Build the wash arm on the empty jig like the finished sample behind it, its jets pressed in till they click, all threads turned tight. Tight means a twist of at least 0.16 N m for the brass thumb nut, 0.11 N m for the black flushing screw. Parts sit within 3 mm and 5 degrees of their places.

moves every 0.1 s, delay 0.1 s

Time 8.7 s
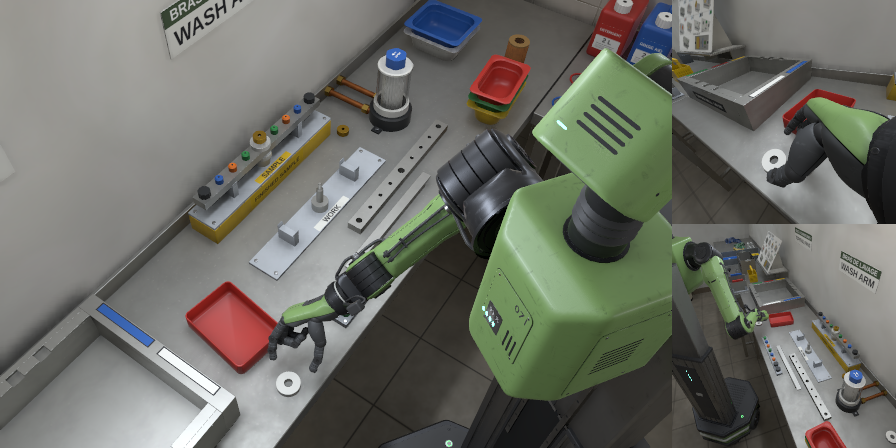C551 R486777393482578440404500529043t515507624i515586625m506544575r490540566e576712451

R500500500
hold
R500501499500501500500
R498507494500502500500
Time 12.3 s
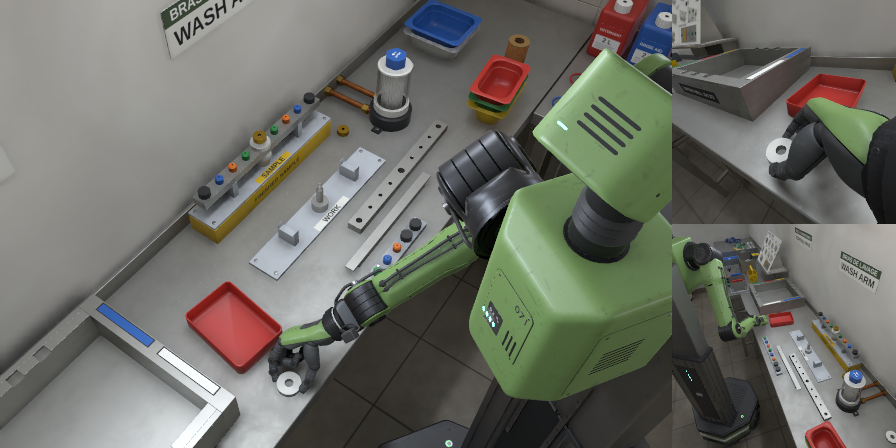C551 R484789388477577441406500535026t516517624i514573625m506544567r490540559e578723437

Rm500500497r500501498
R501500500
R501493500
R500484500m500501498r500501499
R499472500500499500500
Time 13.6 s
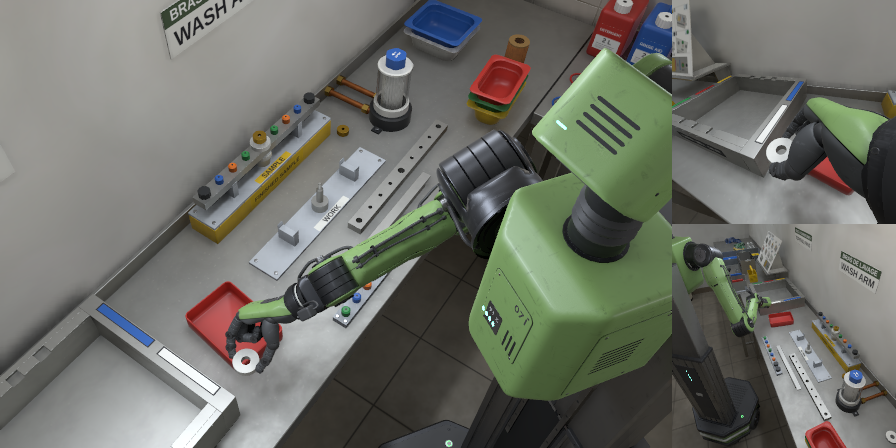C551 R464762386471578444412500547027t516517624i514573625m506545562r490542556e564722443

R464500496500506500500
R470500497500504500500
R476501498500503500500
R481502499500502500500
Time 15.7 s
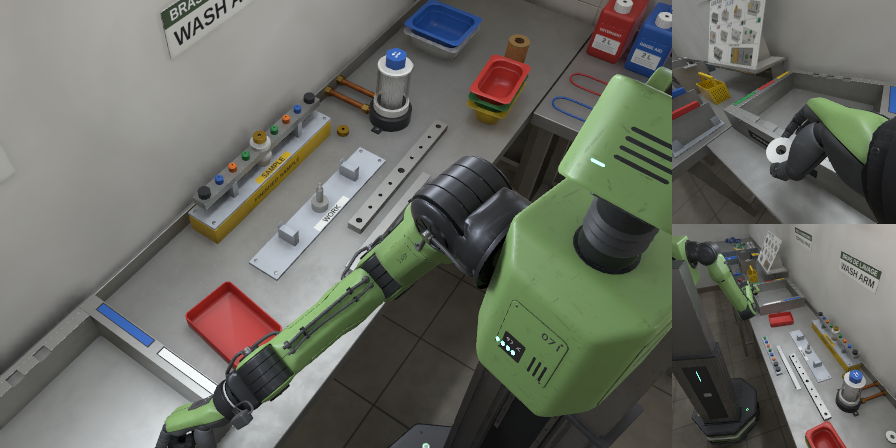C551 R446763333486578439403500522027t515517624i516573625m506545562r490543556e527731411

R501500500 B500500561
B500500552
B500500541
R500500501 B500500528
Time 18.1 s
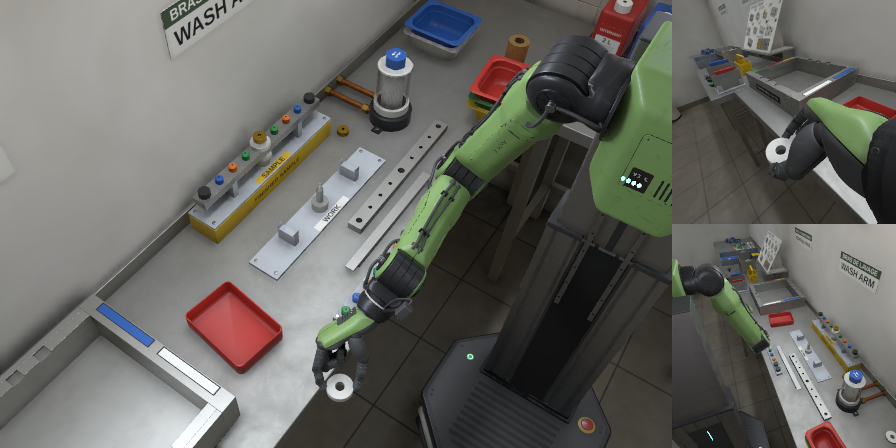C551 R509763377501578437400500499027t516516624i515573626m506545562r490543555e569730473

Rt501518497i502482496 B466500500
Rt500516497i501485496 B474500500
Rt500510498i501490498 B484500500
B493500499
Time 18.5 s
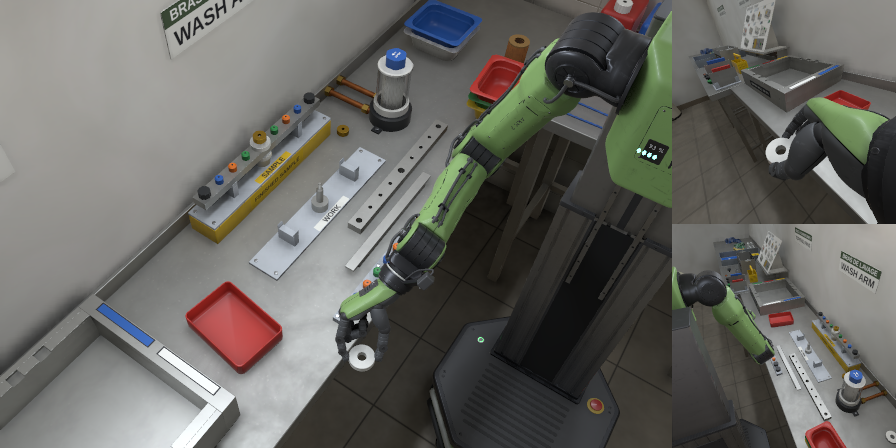C551 R518763390501578437400500499027t516517625i515573625m506545562r490543555e578730486

Rt501513498i502488498 B499500494
Rt501516498i502486497 B501500485
Rt501518497i502484496 B501500473
Rt501520497i502481496 B500500461
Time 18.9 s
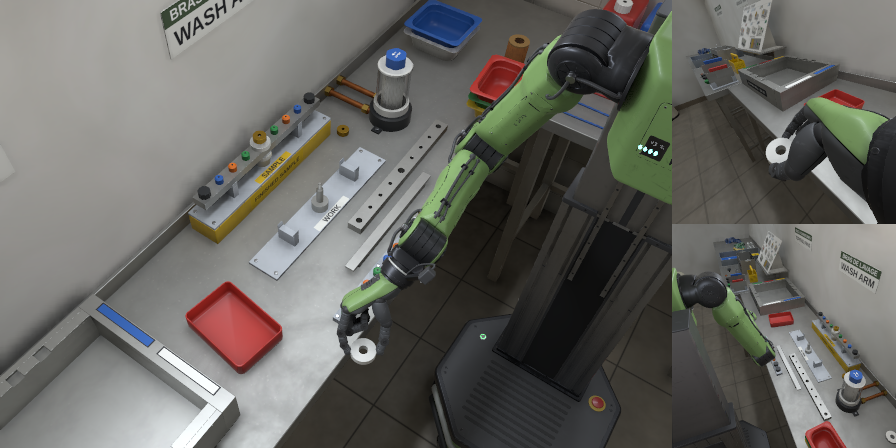C551 R518763393500578437400500500028t516516624i515573625m506545562r490543555e580730488

R501499502t501522496i503479495 B499500451
Rt501523496i503479495 B499500442
R500500501 B500500434
Rt501522495i502478494 B501500428
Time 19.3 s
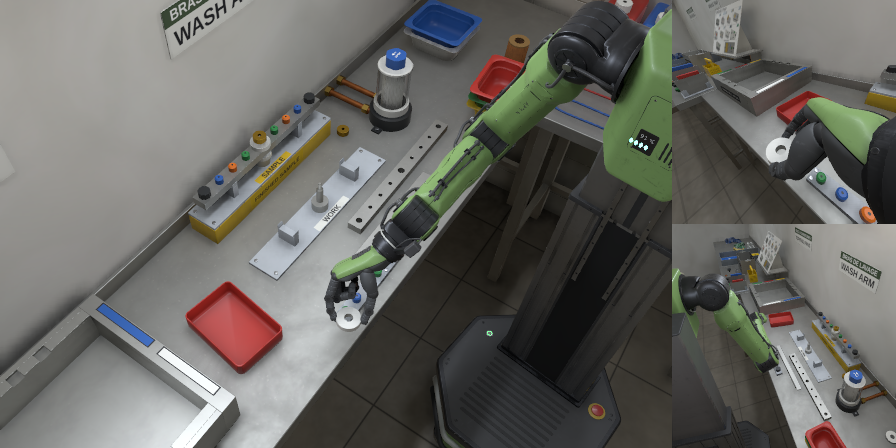C551 R511763412491578438401500514027t516517624i516573625m506545562r490543555e586730498

R500500501t500516497i501484496 B500500424
Rt500510498i501490498 B500500422
B500500421
Rt500512498i501489498 B500500423
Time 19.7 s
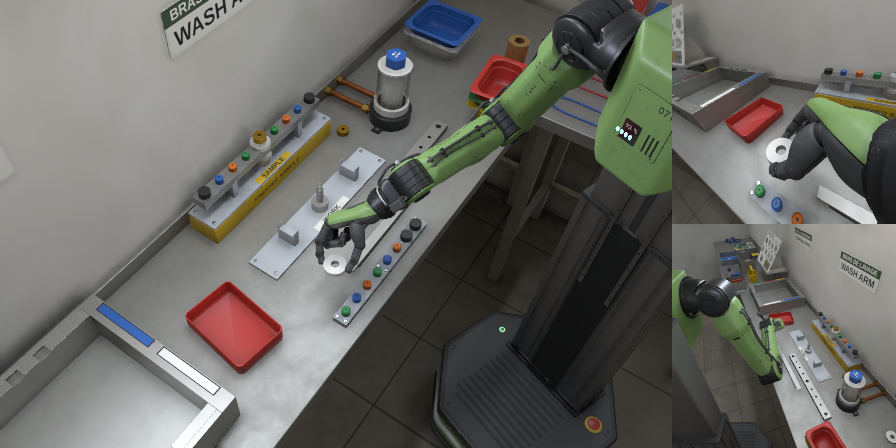C551 R505763444477578441407500536027t516516624i515573625m506545562r490543555e597730511

Rt500514498i501487498 B500500425
Rt501516498i502485497 B500500430
Rt501519497i503482496 B500500437
Rt501521496i503480495 B500500446
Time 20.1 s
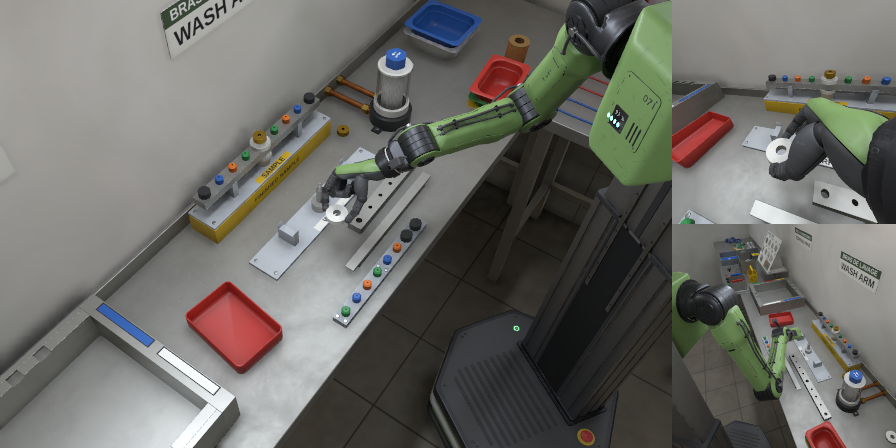C551 R507763476465578448417500556027t516516624i514573625m506545562r490543555e611730520

Rt501522495i503478494 B500500454
R499500499 B500500464
B500500476
R499499499 B500500488
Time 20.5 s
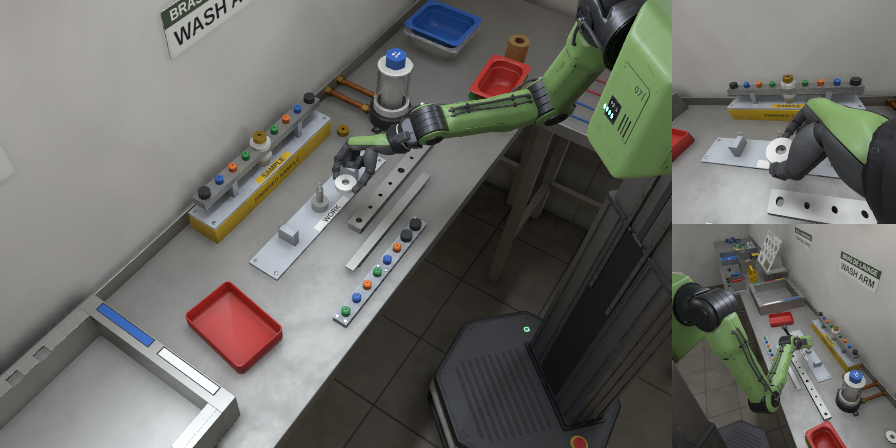C551 R512763496458578453426500567027t516517624i515573625m506545562r490543555e621730525

R499499498
hold
hold
hold
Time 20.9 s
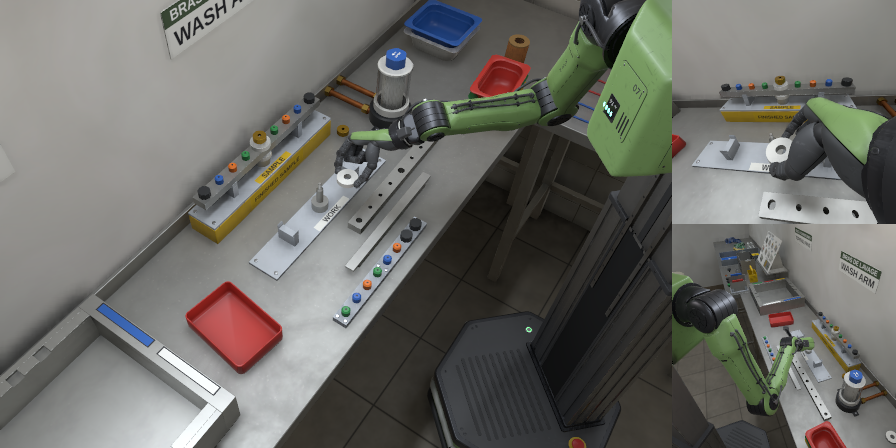C551 R512763498457578454428500569027t516517624i515573625m506545562r490543555e623731525

hold
R489500500500501500500
R477499499500502500500
R472499499500502500500
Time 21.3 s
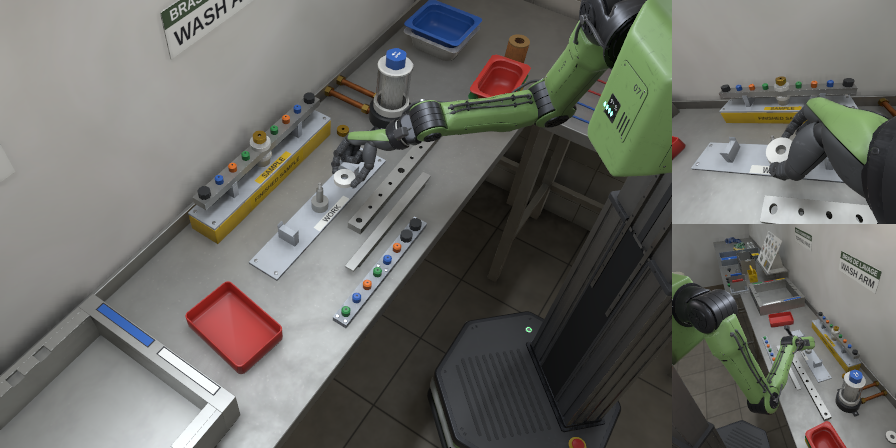C551 R509763498456578455428500570027t516517624i515573625m506545562r490543555e621731524

R474500499500502500500
R480500500
R485499501500501500500
R492499501
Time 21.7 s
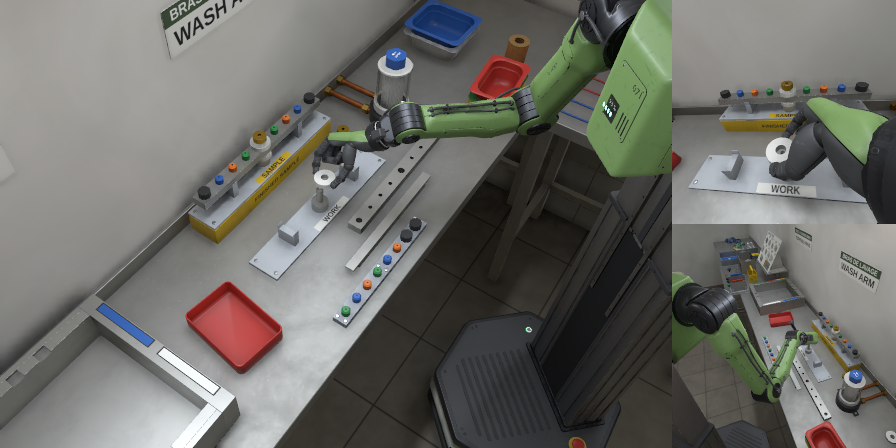C551 R499763498455578456430500571027t516517624i515573625m506545562r490543555e611732519

hold
hold
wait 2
R499502501
R499506502
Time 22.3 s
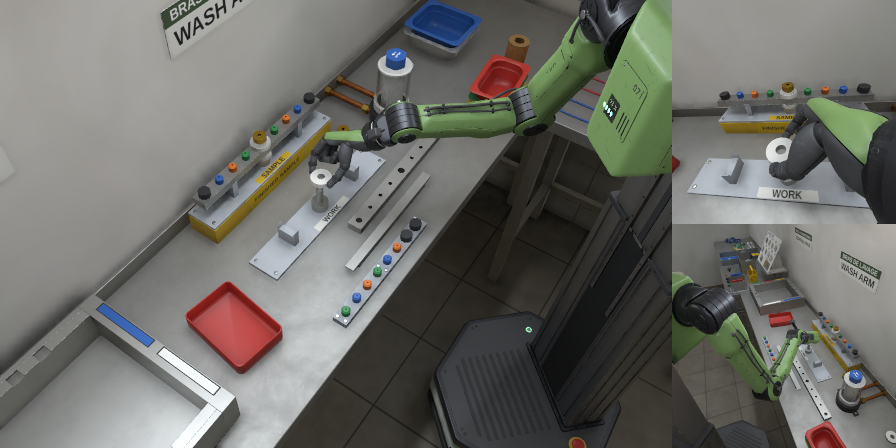C551 R498763498455578456430500572027t516517624i515573625m506545562r490543555e609732518

R499509502
R499511502
R499513501500499500500
R500514500
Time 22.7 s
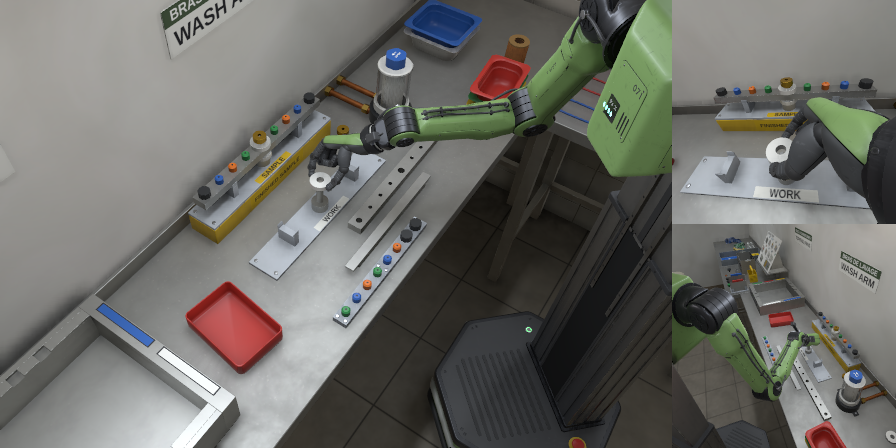C551 R497767499455578456430500571027t516517624i515573625m506545562r490543555e609732518

R500515500500499500500
R500515501
R500514500500499500500
R500513500t502522496
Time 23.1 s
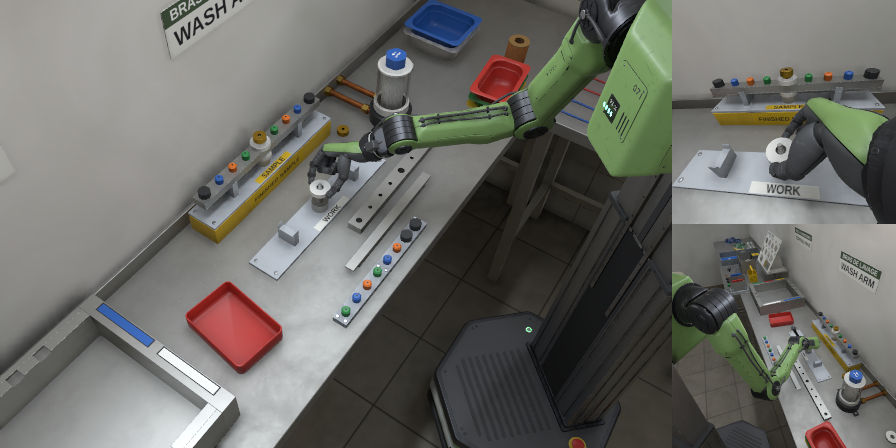C551 R497774499456578455429500570027t516517624i516573625m506545562r490543555e609733517

R500511500
R500510500500499500500
R500508500t502519497i502482496
R500507500t501517497i501484496
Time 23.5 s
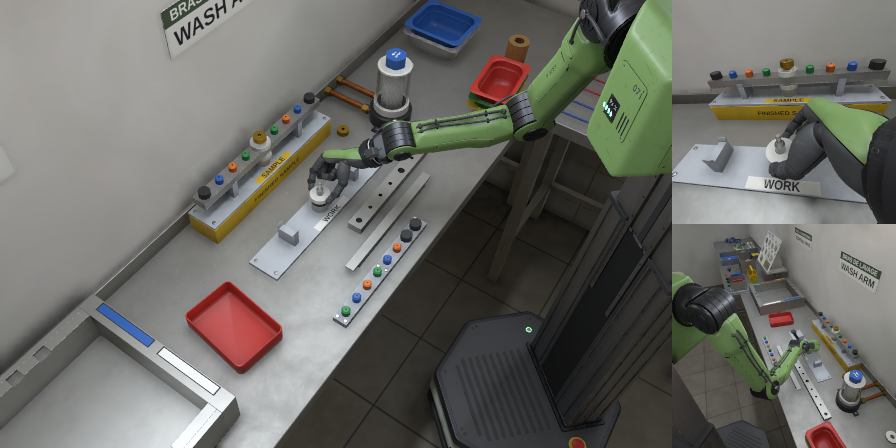C551 R497779499456578455428500569027t516517624i516573625m506545562r490543555e609733515

R500506500t501519497i502482496
R500505500t501521496i502479495
R500503500t501522495
Rt501516497i502485497
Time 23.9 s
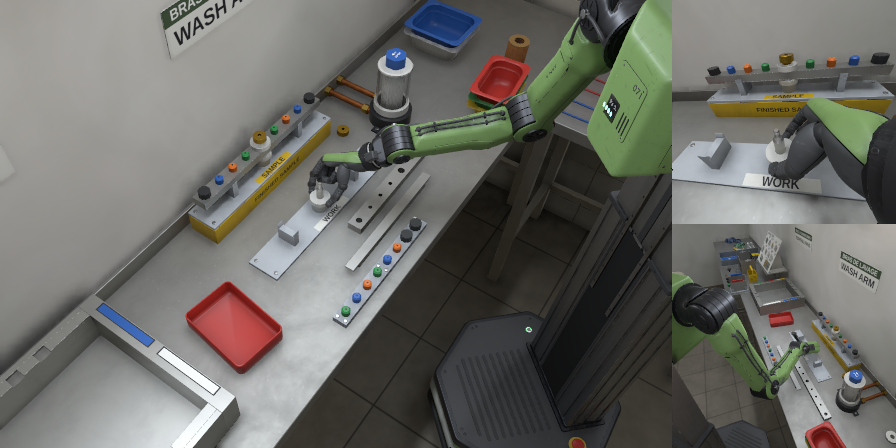C551 R497781499457578454428500569027t517517624i515573625m506545562r490543555e609733515

Rt500510499i502490499
hold
Rt500507499i501492499
R500500499t500503499i500497499
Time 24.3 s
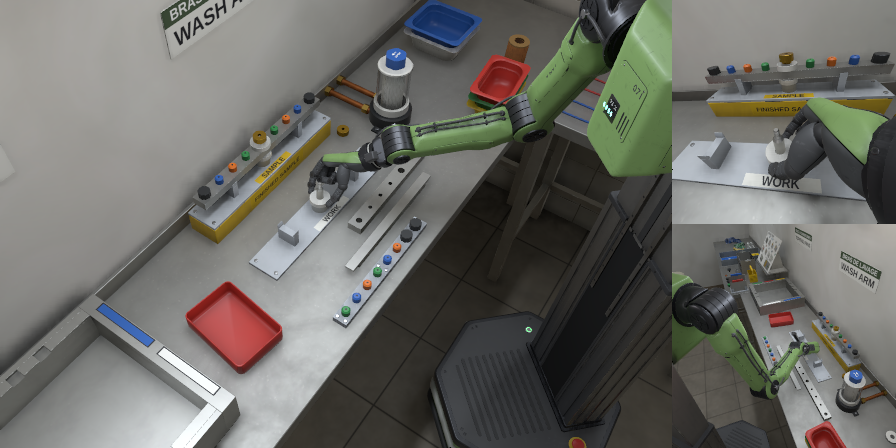C551 R497781499457578454428500569028t517516625i515573626m506545562r490543555e609733515

Rt501500500i499501500
Rt500498500i499502500
R500498500t500497500i500503500
R500490500t500496500i500504500
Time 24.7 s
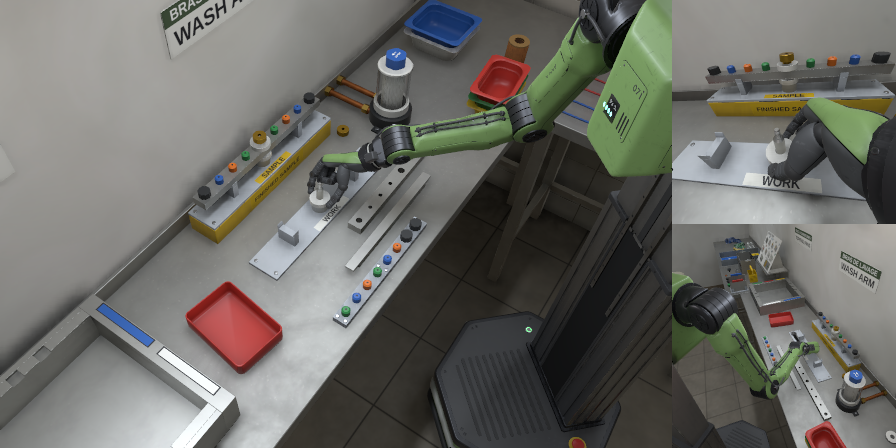C551 R497781499457578454428500569031t517514624i514576626m506545562r490543555e608733514

R501480500500501500500t499492500i500510500m500499505r500498504
R501469499500502500500t499494500m500499506r500497506
R501462495501501499500i501506500m500501507r500497507
R501464481505496496500t499499500m500500506r500499506
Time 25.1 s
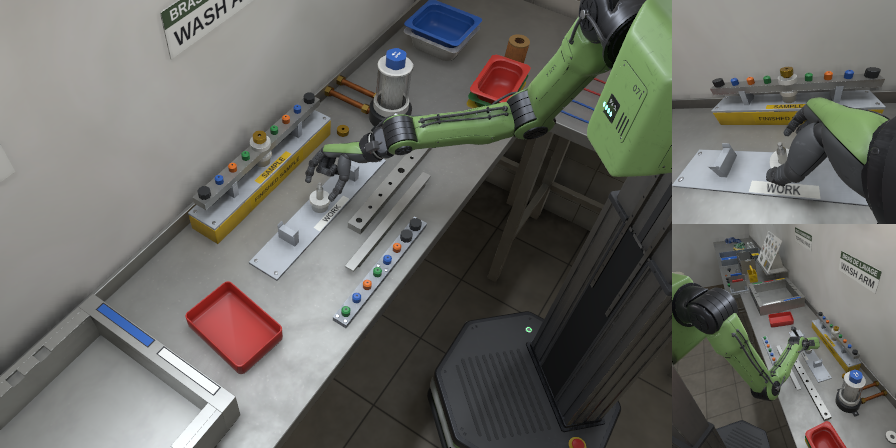C551 R497771499456578455429500570042t516508624i514585626m506544567r490541560e609733516

R501472468509491492500m500500505r500500505
R500481463510488491500m500499504
R500487464510486492500
R501492467509485494500
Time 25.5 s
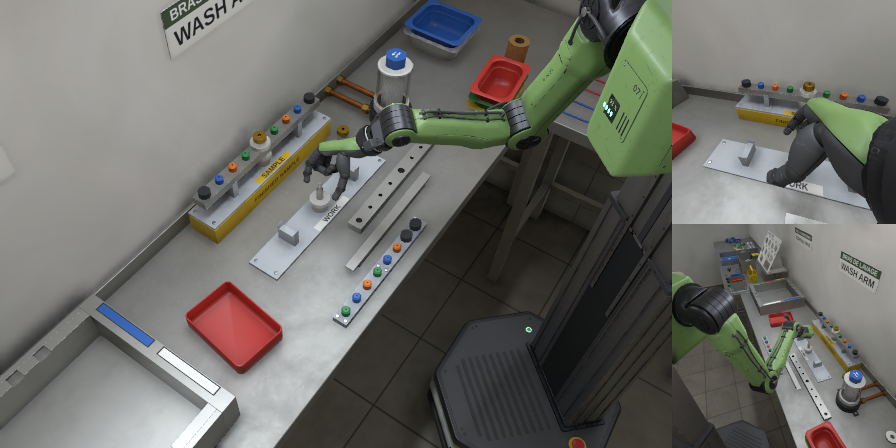C551 R498761487470587461420500560043t515507624i515586626m506544573r490540565e604734510

R502493470508484495500
R502494472508484496500
R501494474508485496500
R501496477507486497500
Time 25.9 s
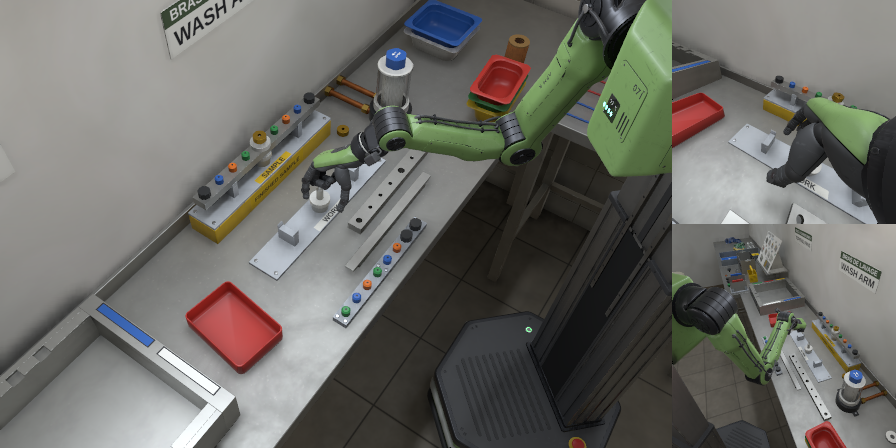C551 R499758475485593467408500540043t515507624i515586626m506544574r490540566e599734499

R500496480506487498500
R501497484505489498500
R501497487504491499500
R501498490503493499500
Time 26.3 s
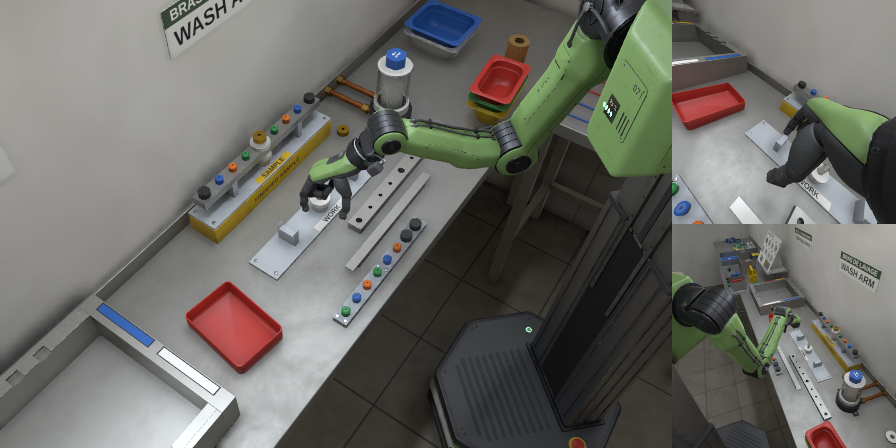C551 R500756467494596474403500523043t515507624i515586626m506544574r490540566e595733491

R500499492502495499500
hold
hold
hold
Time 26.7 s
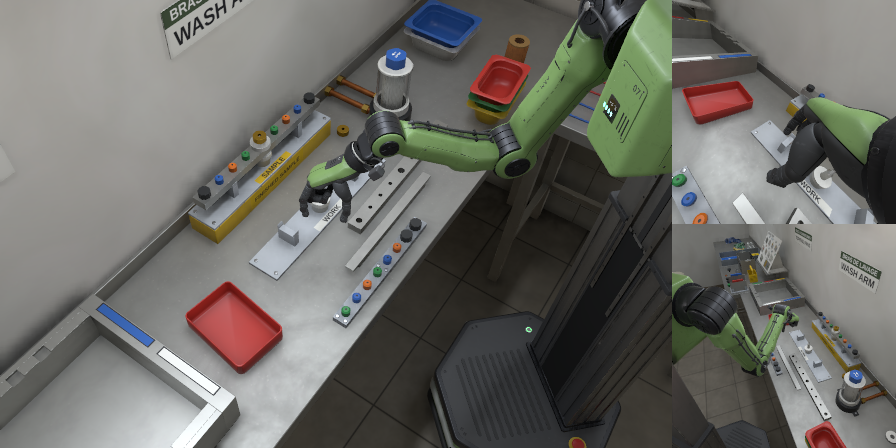C551 R500756465496597476402500517043t515507624i515586626m506544574r490540566e594733489

B500500499
B497500491
B491500478
B483501462
R503498502 B478501448
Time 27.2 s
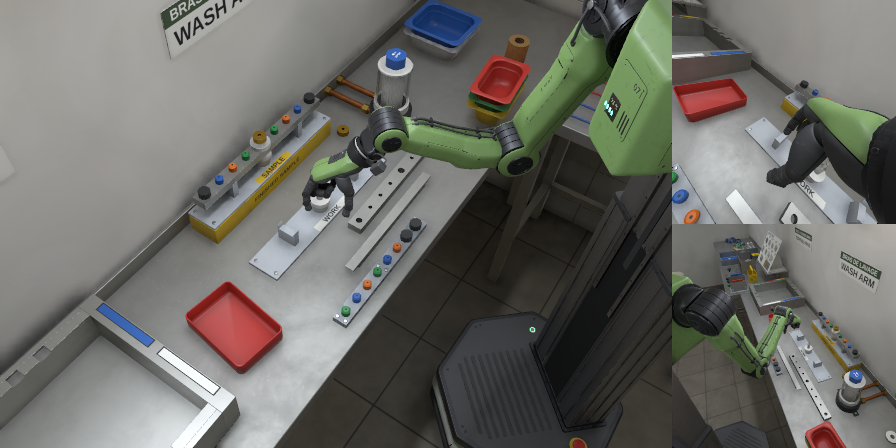C551 R502756471495597476402501522043t515507624i515586626m506544574r490540566e597733490

B474501438
R502499501 B471502432
B470502428
B471502431
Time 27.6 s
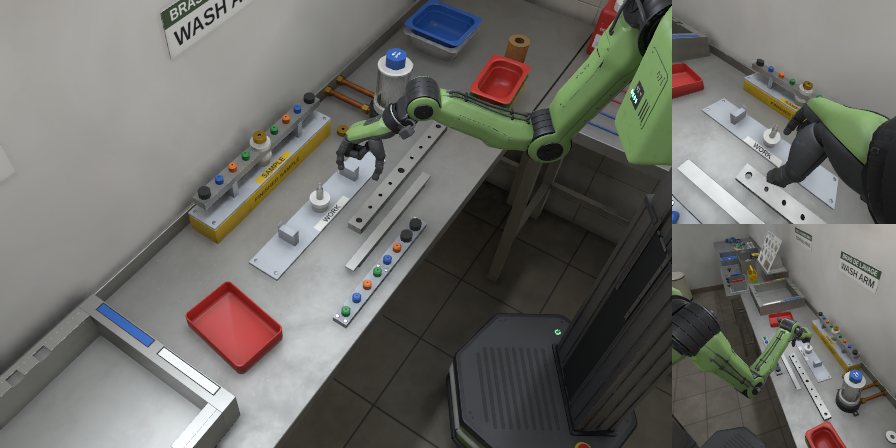C551 R521756500491597477408500540043t515507624i515586626m506544574r490540566e615733500

B473502436
B476501445
B481501457
R498500499 B488501471
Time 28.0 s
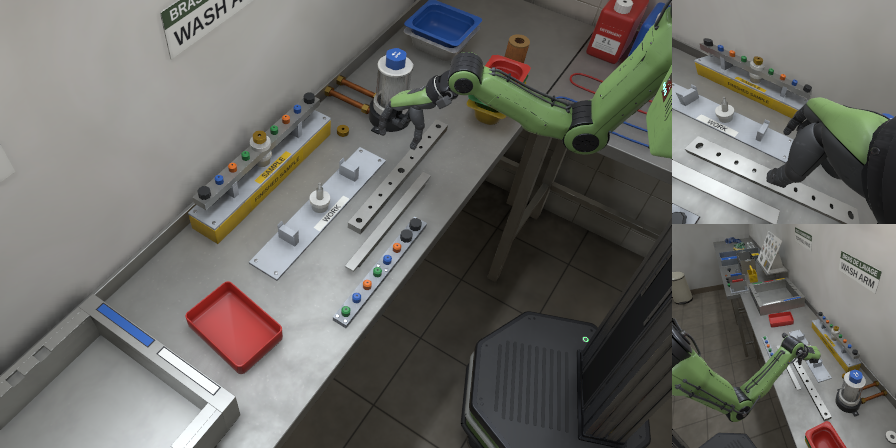C551 R543756523486597479417500556043t515507624i515586626m506544574r490540566e637733507

B494500486
R497501499
hold
hold
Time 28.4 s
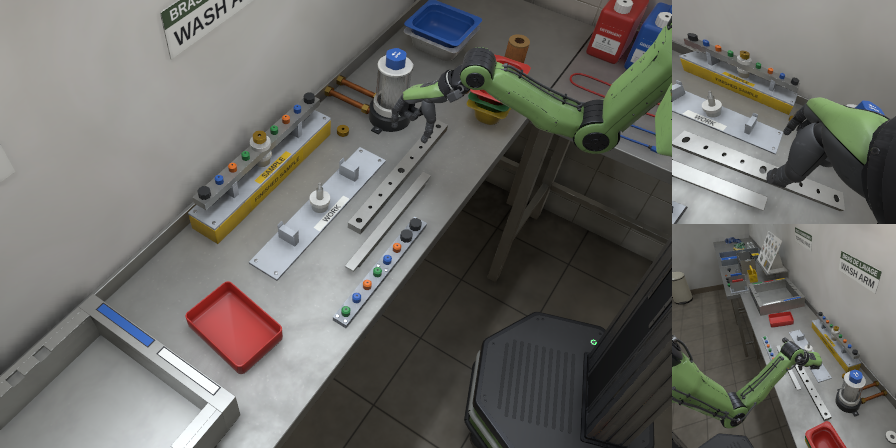C551 R548756527486597480419500559043t515507624i515586626m506544574r490540566e643733507

hold
hold
hold
hold
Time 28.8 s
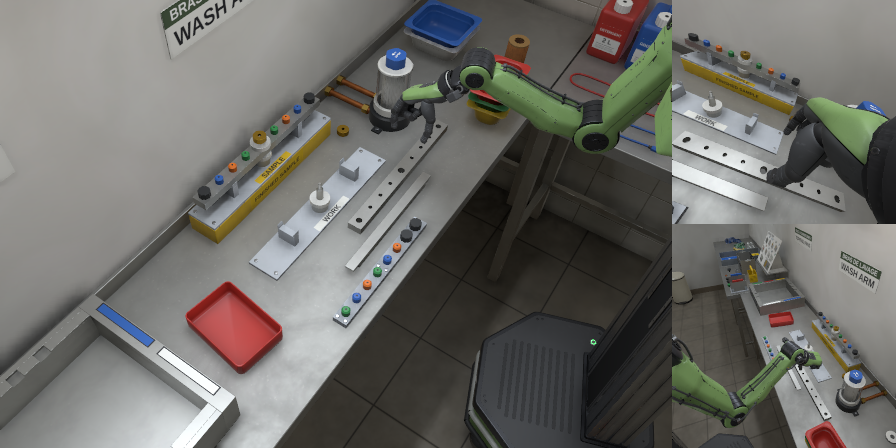C551 R548756527486597480419500559043t515507624i515586626m506544574r490540566e643733507

hold
R500503500e500503500
R500510500e500511500
R500519500e500519500
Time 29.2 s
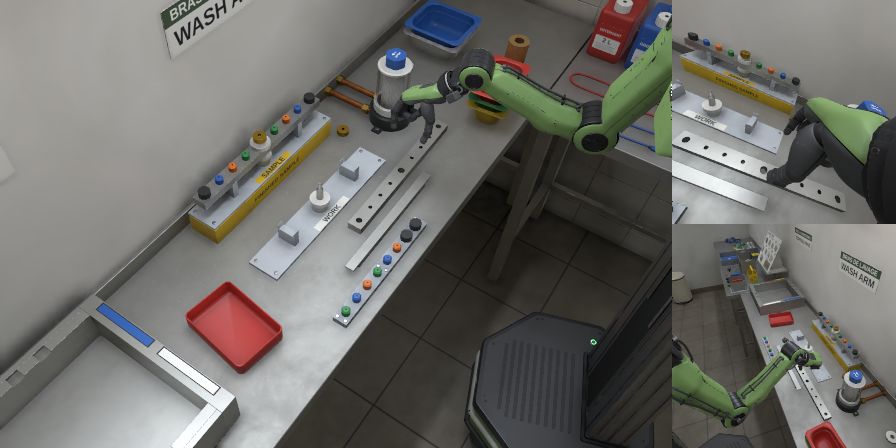C551 R547757527486597480419500559043t515507624i515586626m506544574r490540566e643733507

R500525500e501522500
R500526500e502522499
R500523500e501521500
R500522499e500521500
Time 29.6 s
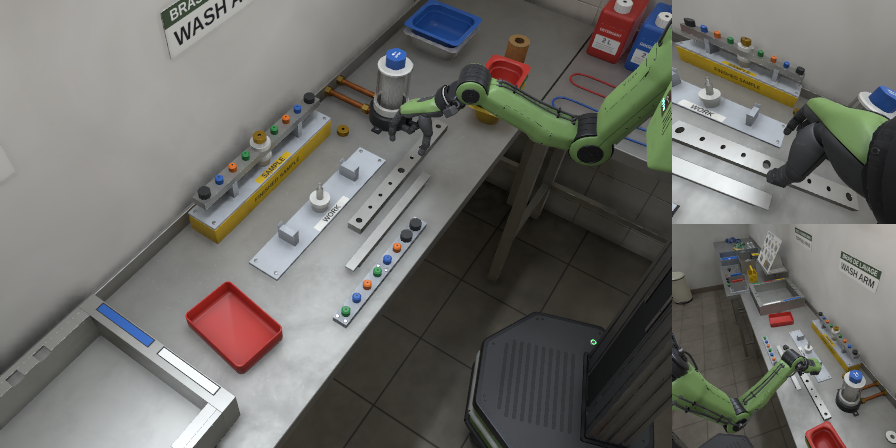C551 R547768527486597480419500559043t515507624i515586626m506544574r490540566e643742507

R500521499e500521500
R500518500e499521500
R500512500e498519501
hold
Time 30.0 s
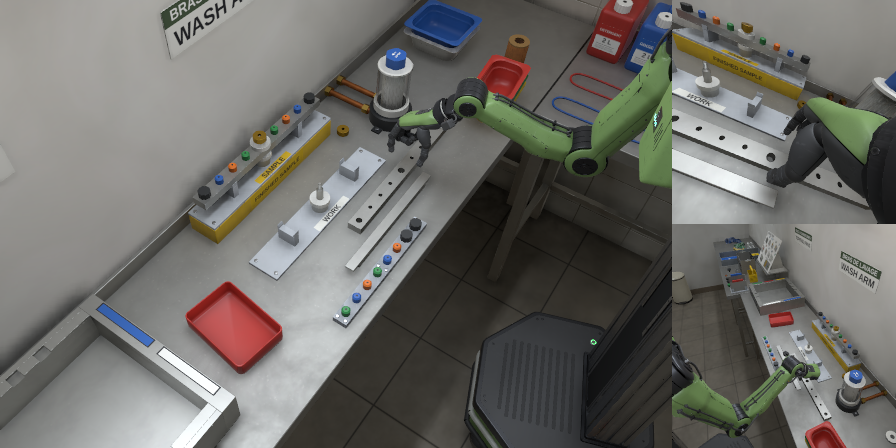C551 R547776527486597480419500559043t515507624i515586626m506544574r490540566e643751507

hold
hold
hold
R500501500
R500502500t500504500i500497500
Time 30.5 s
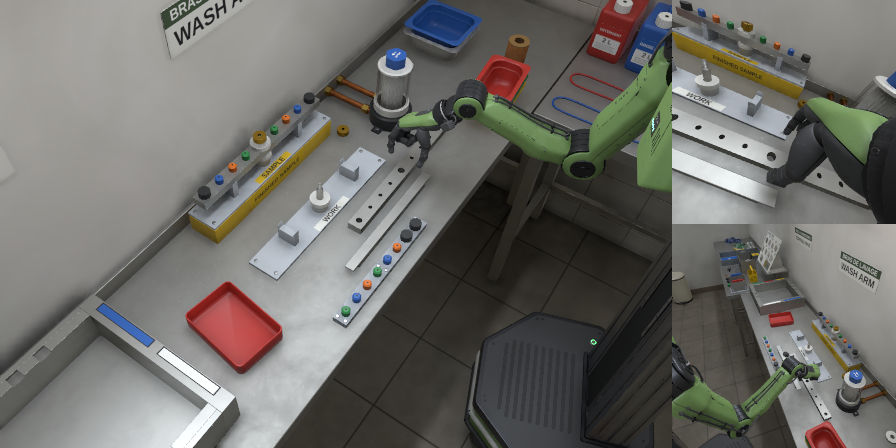C551 R547776527486597480419500559043t515507624i515586626m506544574r490540566e643753507

R499505499
R498508498500499500500t500504500i500497500
R498509497t500504500i500496500
R499509497500499500500t500504500
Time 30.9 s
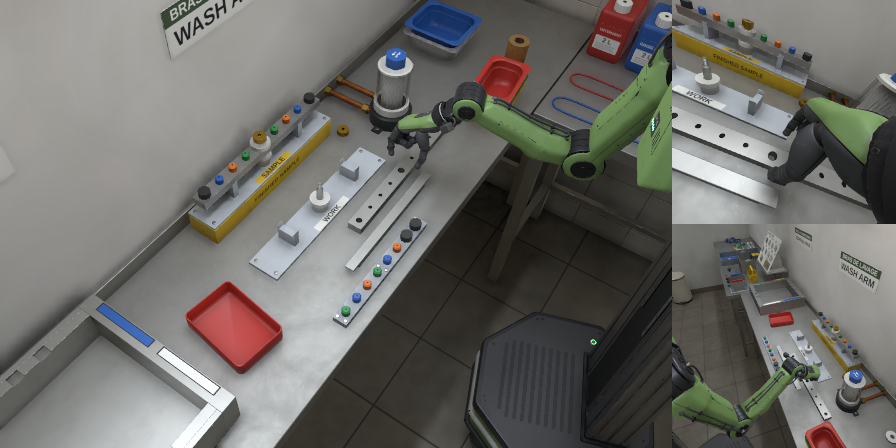C551 R547778527486597480419500558038t515510624i515583626m506544574r490540566e643754507

R498509497500498500500t500502500
R498509498t500499500
R499509499t500503499i500495499
R500510500t499500500i500499500
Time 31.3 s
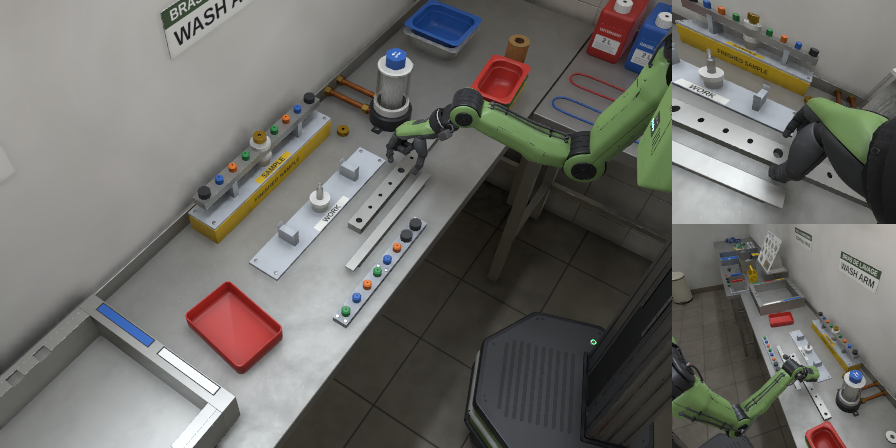C551 R546782526486597480418500557033t515513624i515580626m506544574r490540566e643754506

R500510500t500501500
R500509500
R501509500
R501508500
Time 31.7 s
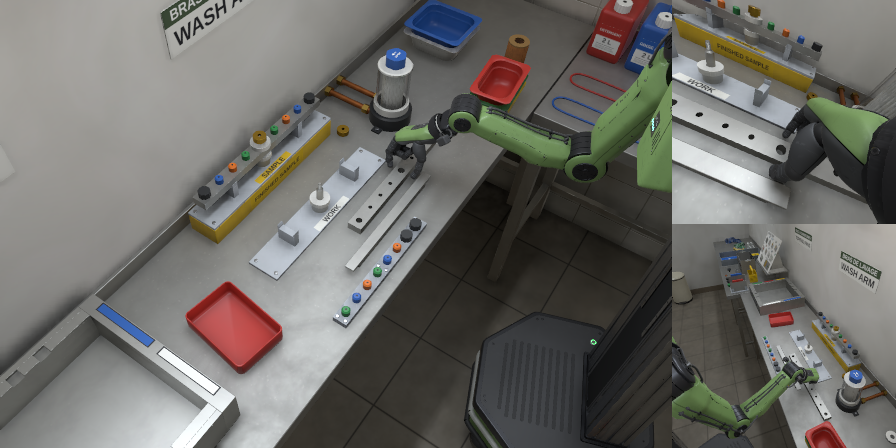C551 R546786526486597479418501557032t515514624i515579626m506544574r490540566e644754506

R500505500
hold
hold
Rt500501500i500498500
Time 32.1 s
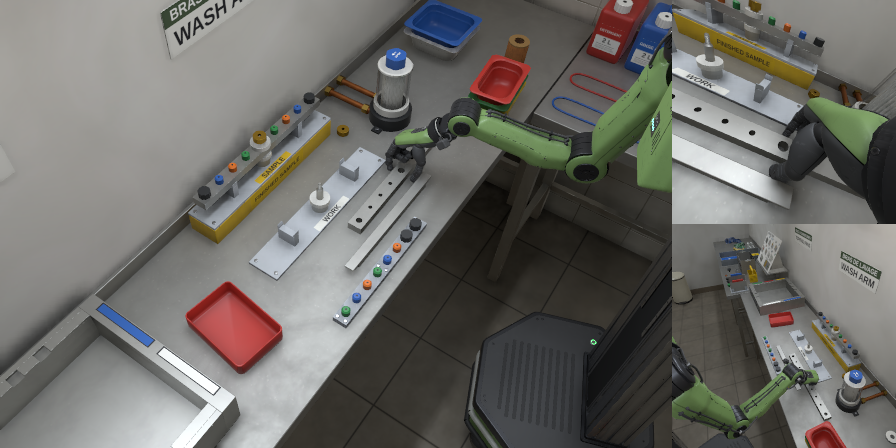C551 R546789526486597479418501557032t515514624i515579626m506544574r490540566e644754505

Rt500505500i500495500
hold
Rt500505500i500494500
Rt500504500i500494500
Rt500504500i500494500
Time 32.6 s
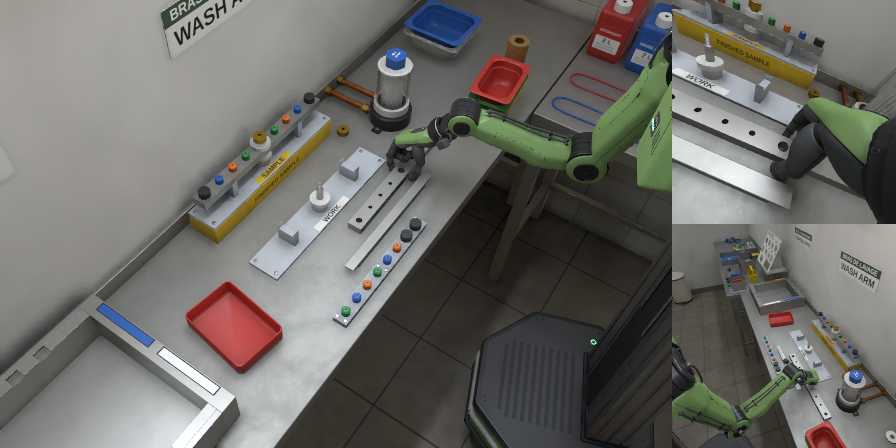C551 R546789526486597479418501557024t515519624i516573626m506544574r490540566e644754505

Rt500504500i500498499
Rt500504500
Rt500502500i500494499
Rt501518495i502478494m500500498r500500498
Rt503532488i505464486m500500497r500500497
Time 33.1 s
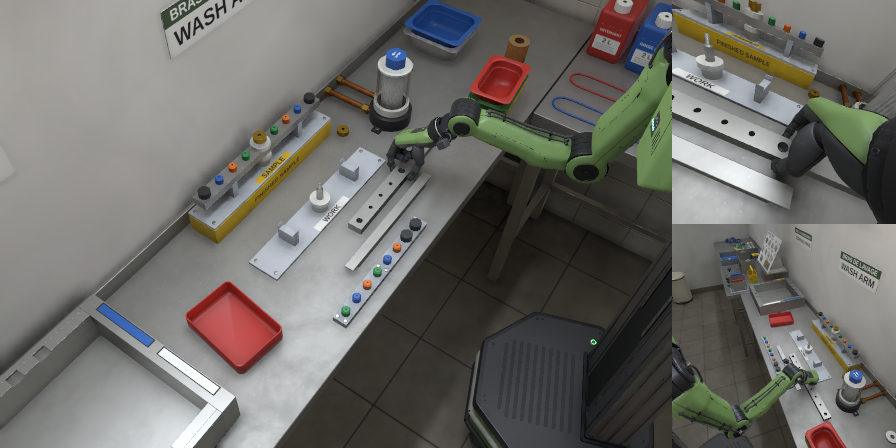C551 R546789526486597479418501557020t515523625i515571625m506544574r490540566e644754505

Rt504540483i507460481m500500497
Rm500500497r500500497
R500494500t504540483i506461481m500500497r500500497
R500486500i507460481m500500497
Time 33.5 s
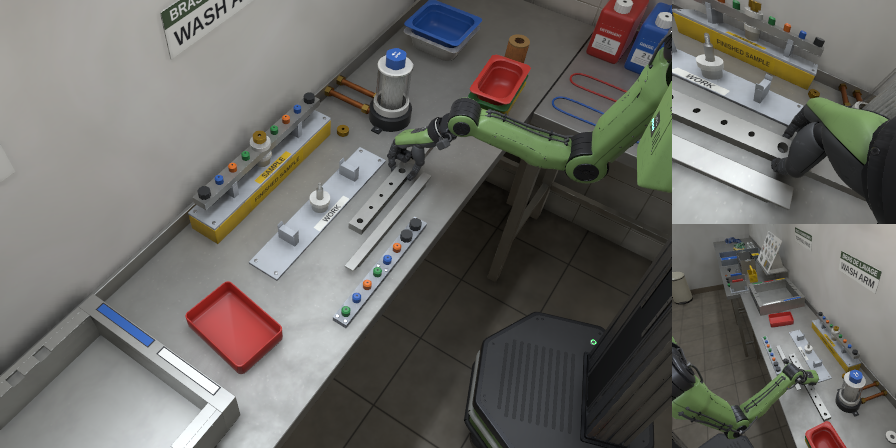C551 R546789526486597479418501557017t515524624i515568625m506544570r490540562e644754505

R499474500m500500497r500501497
R500465500
R500462500m500500497r500501497
R500465500500500500500
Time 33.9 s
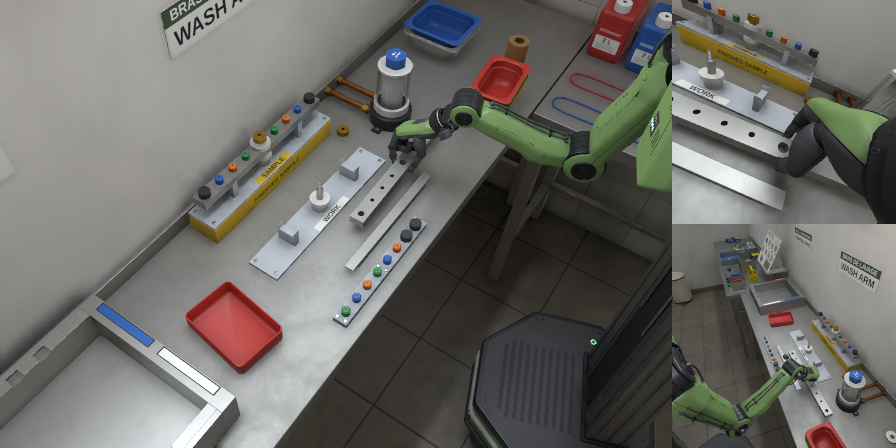C551 R546779526486597480418500557016t514525624i515569625m506544567r490541559e642754506

R500470500
R500474500m500501498r500501499
R500478499
R500483499
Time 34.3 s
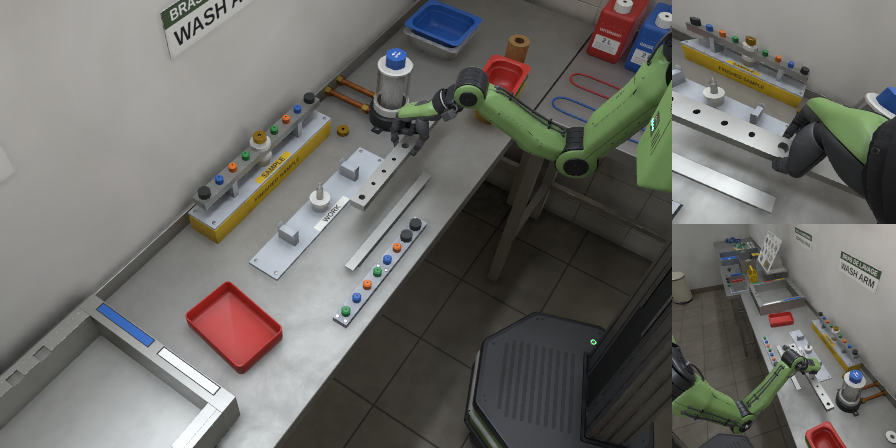C551 R546766526486597480418500557016t514525624i515569625m506544564r490542557e638752507

R500489499
R500495500
hold
hold
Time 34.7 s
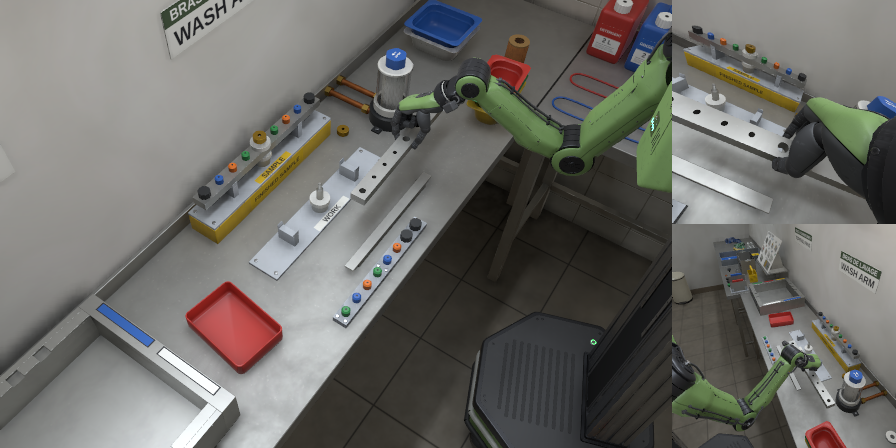C551 R546762526486597480418500557017t514525624i515569625m506545563r490542556e636751508

hold
B500500505
B500500517
B499500532
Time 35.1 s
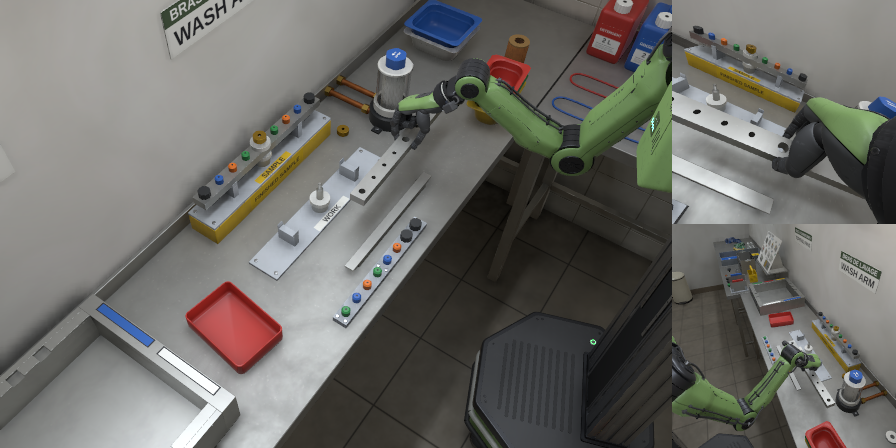C551 R546762525487597480417500556017t514525624i515569625m506545563r490542556e636751508

R499499498 B499500546
B499500557
B499500566
B498500571
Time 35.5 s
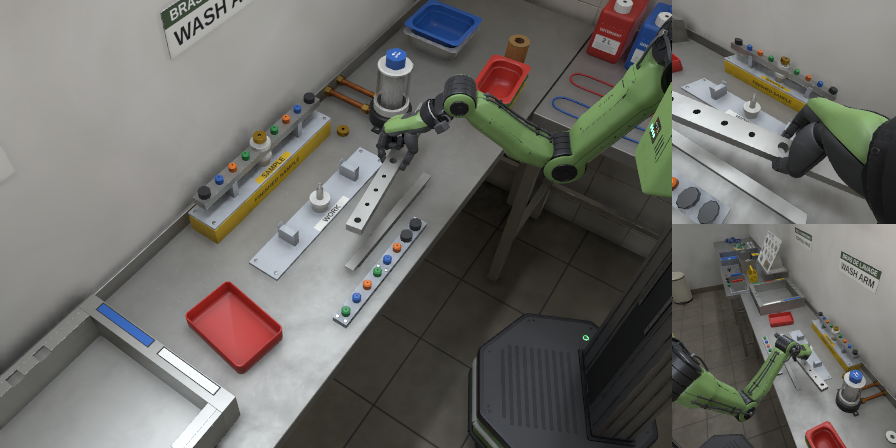C551 R537762505490597478410501544017t514525624i515569625m506545563r490542556e629751502

B498500573
B498500571
B499500567
B499500559
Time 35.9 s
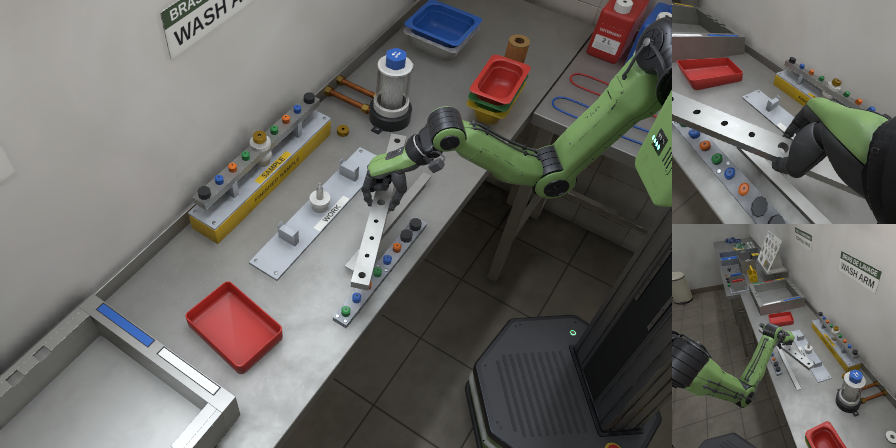C551 R529762474495597476403501523017t514525624i515569625m506545563r490542556e620751491

B499500549
B499500536
B500500522
R501499501
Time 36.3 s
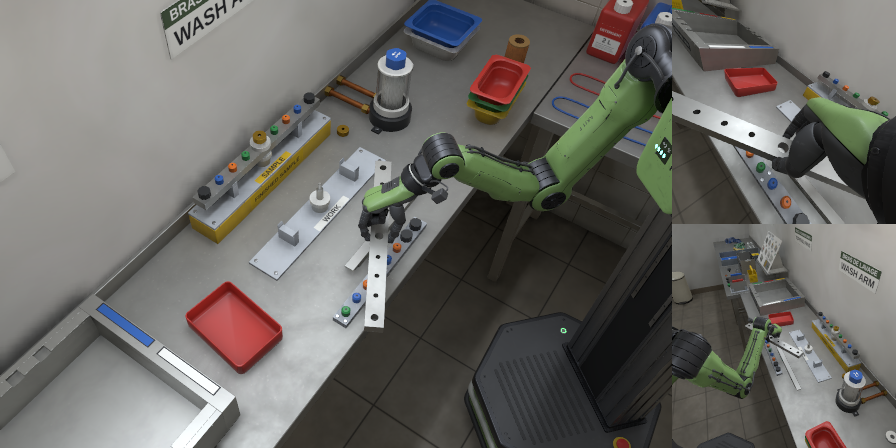C551 R528762454498597476400501510017t514525624i515569625m506545563r490542556e615751482

hold
hold
R501498500
hold
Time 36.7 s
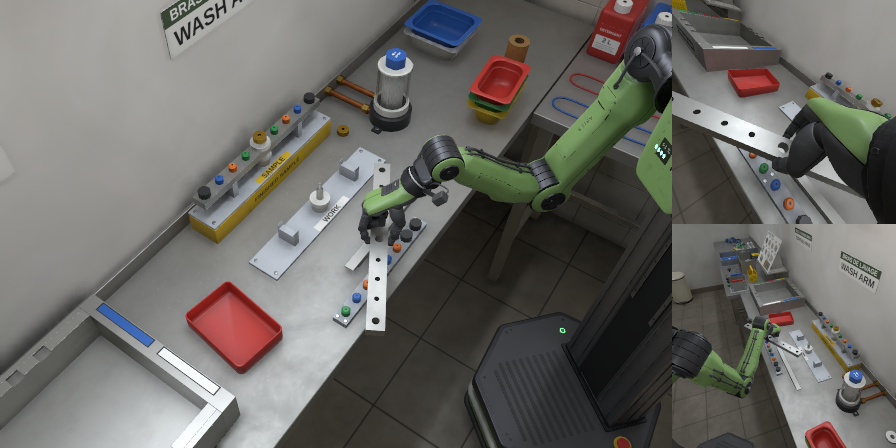C551 R528762453498597476400500509017t514525624i515569625m506545563r490542556e615751482

hold
R495492508500503500500
R489486517500507500500
R481487528500512500500
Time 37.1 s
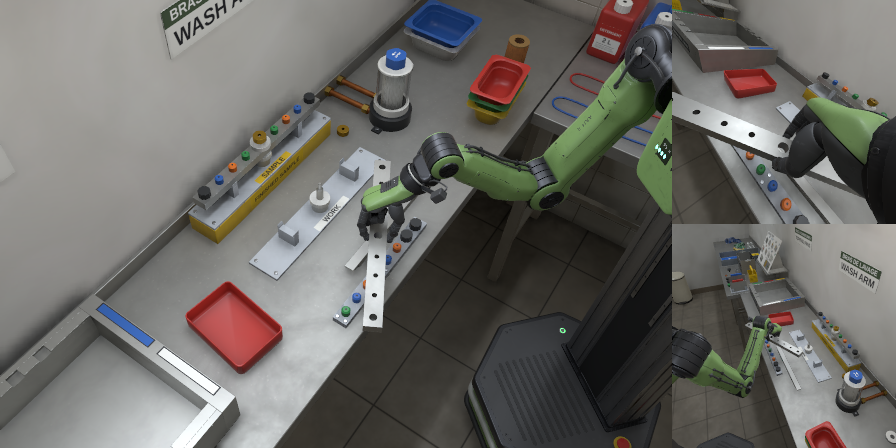C551 R527760456497597476401500513017t514525624i515569625m506545563r490542556e614751483

R475492537499516500500
R471494542499518501500
R470496545500517501500
R470498545500517500500
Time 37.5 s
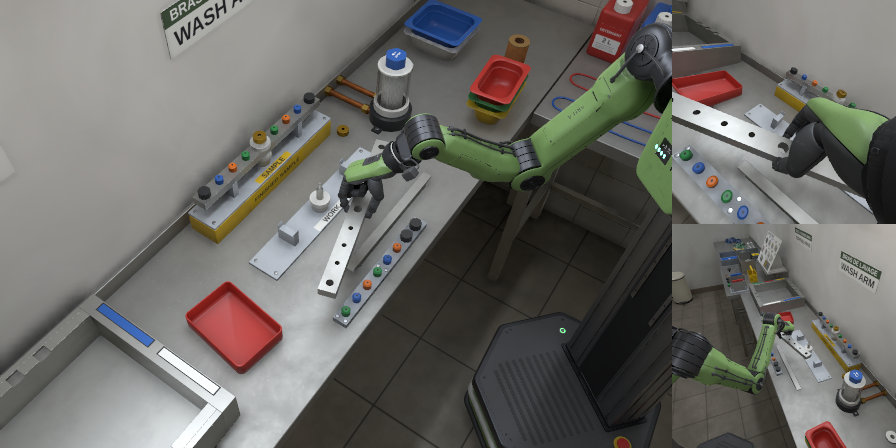C551 R515757471491597476406500535017t514525624i515569625m506545563r490542556e606747492

R472499543500516500500
R475501540500513501500
R478502535500511501500
R482503529500509501500
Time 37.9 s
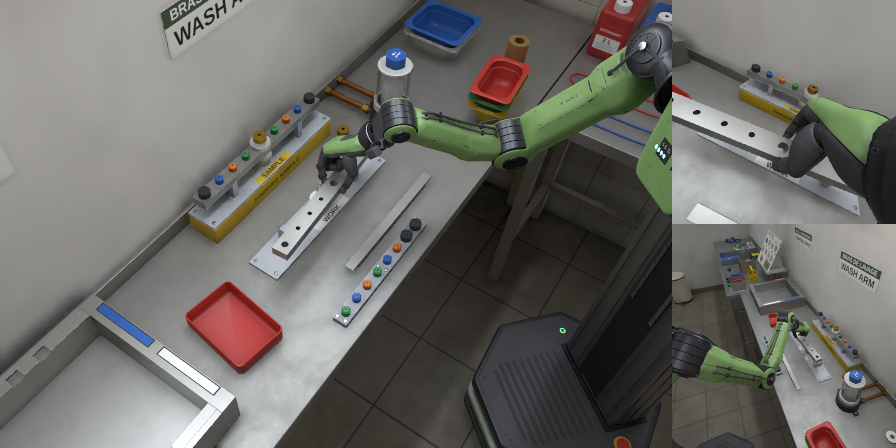C551 R503758489486597478416501555017t514525624i515569625m506545563r490542556e598741501

R486504523500506501500
R490507517500504500500t506539483r500501499
R494507510500502500500
R498504505
